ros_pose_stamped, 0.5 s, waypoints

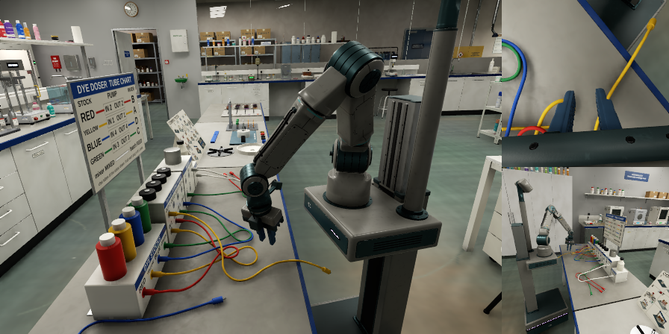R 380 105 83, -21 -19 -96, -67 74 0, 25. Base. Camera 581 835 599, -20 -91 -35, -97 22 -3
pose: {position: {x: 0.3802, y: 0.1051, z: 0.0830}, orientation: {x: 0.355, y: -0.924, z: 0.051, w: 0.131}}
gripper: {position: 0.0254}
base: {forward: 0.0000, left: 0.0000, turn_left: 0.000}

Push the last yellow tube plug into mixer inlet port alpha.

pose: {position: {x: 0.3352, y: 0.1331, z: 0.0494}, orientation: {x: 0.141, y: -0.981, z: 0.017, w: 0.130}}
base: {forward: 0.0002, left: 0.0000, turn_left: 0.000}
